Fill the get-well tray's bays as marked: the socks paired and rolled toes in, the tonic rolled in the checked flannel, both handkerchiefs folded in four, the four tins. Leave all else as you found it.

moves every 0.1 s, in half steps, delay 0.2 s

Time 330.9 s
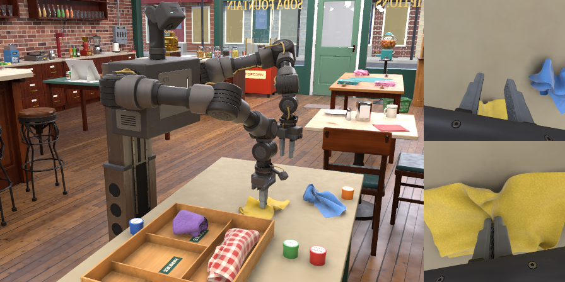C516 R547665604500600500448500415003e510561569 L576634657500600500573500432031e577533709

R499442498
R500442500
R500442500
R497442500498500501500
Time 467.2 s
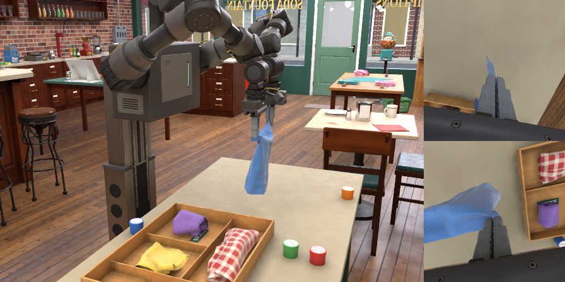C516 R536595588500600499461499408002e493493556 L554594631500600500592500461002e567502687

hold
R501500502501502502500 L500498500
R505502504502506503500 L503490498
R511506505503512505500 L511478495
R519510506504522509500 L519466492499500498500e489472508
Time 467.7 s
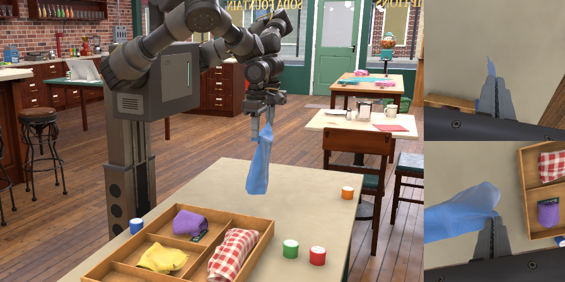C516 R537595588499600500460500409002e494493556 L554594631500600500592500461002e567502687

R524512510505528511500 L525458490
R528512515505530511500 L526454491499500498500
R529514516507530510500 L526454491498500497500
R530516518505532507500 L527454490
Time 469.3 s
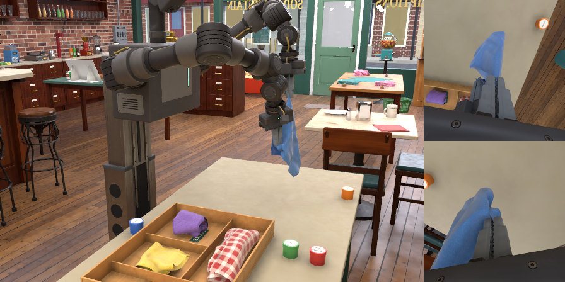C516 R559605604515594529411526463002e501517549 L571567624506600495592493462002e559488689

R501502502
R500500503500500500500 L498496501
hold
hold
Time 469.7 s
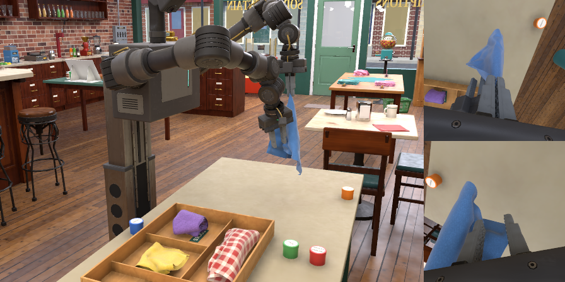C516 R560606605520593531410530467030e500518547 L572566624507600494592492462002e558487689

hold
R497496495503506500500
R493492490507514503500
R487488485510522503500
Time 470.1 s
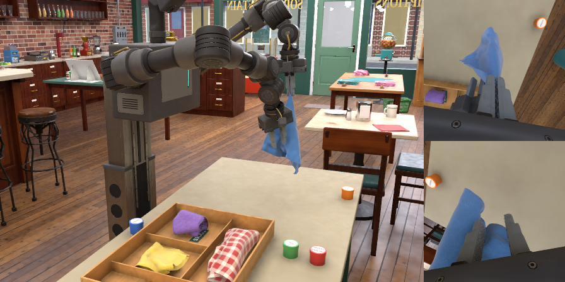C516 R560606605520593532410530469030e500519546 L571565624507600494592492462002e558487689

R484486482512528503500
R484488482515530504500
R487492485516530506500
R488496487516530506500
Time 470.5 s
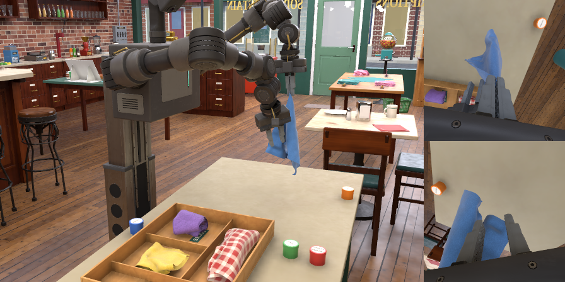C516 R557603602524590535405530489030e495520539 L571565624507600494592492462002e558487689

R487500489518532504500
R490502490518530504500
R489504491518530504500e476522470
R489504491518530504500e475520471
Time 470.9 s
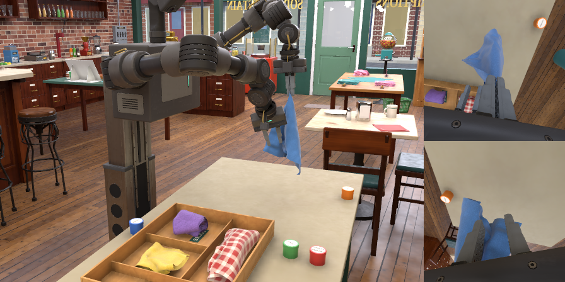C516 R554603599529587540404526513030e490525531 L571565624507600494592492462002e558487689

R489510491518530504500
R491512491518528504500
R491512491518528504500
R493516493518530504500
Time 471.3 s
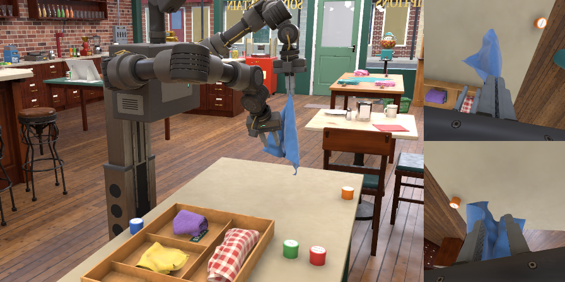C516 R552605597536582544409520536030e484530525 L571565624507600494592492462002e558487689

R494518495520530503500
R494522495520528503500
R492524496520528503500
R493526497520528503500
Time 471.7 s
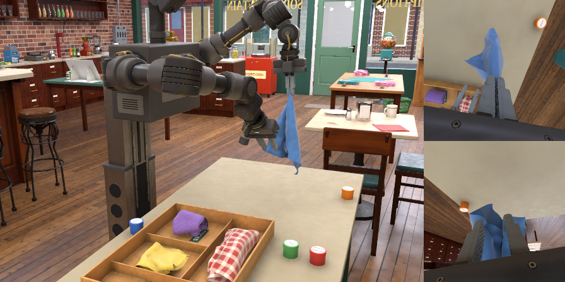C516 R551608596542578546417513555030e481536522 L571565624507600494592492462002e558487689

R497526500518528502500
R498522501516522501500e484532492
R498518501511516502500 Le500496503
R499510498
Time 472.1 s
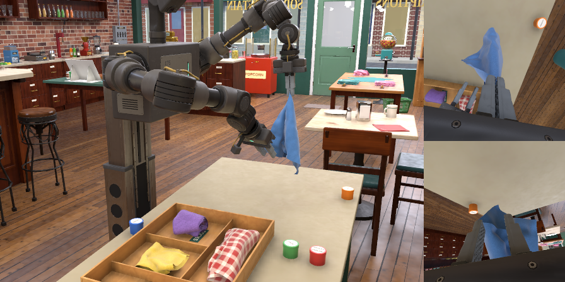C516 R550614596551572547430502572030e475547518 L571565624507600495592492462002e558487689

R497506500
hold
hold
hold
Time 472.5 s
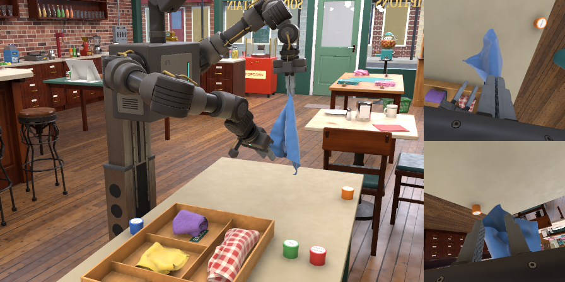C516 R550615596552571547433500574030e474548517 L571565624507600495592492462002e558487689

hold
hold
hold
hold
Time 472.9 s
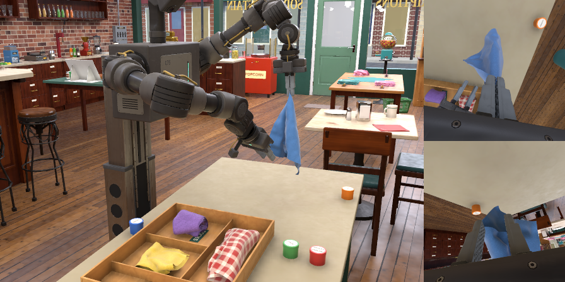C516 R550615596552571547433500574030e474548517 L571565624507600494592492462002e558487689

hold
hold
hold
hold
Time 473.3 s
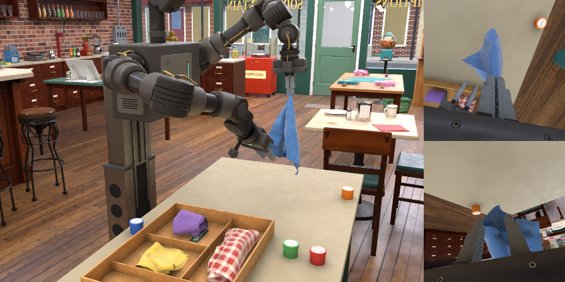C516 R550615596552571547433500574030e474548517 L571565624507600494592492462002e558487689

hold
hold
R493498505503506498500
R484496512507512493500
R475494520509518489500
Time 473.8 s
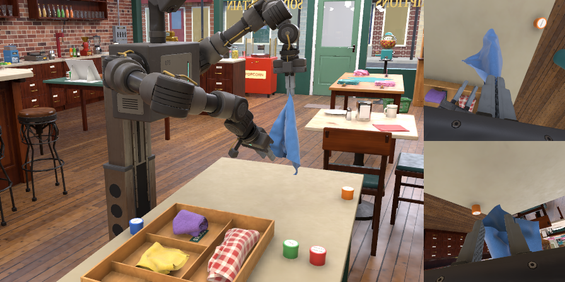C516 R550615596553571547434500575030e474549517 L571565624507600494592492462002e558487689

R471492525510522486500
R474492529510524483500
R477492534512524482500e486552500
R482490537513524481500e489564508
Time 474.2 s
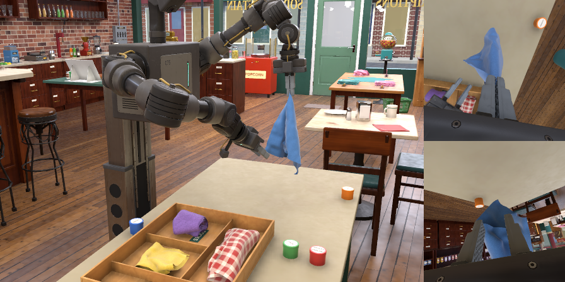C516 R545614600564564543444500583030e471554516 L571565624507600495592492462002e558487689

R488490538512524482500e488584518
R494492539509524481500e489604530
R499492543509522481500e484622543
R504492544507520483500
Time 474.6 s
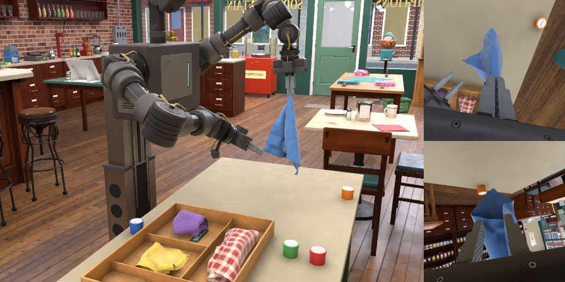C516 R542612608580550534460500592030e468572519 L571565624507600494592492462002e558487689

R509492543506518484500
R509494533502514486500
R508498521502510489500
hold
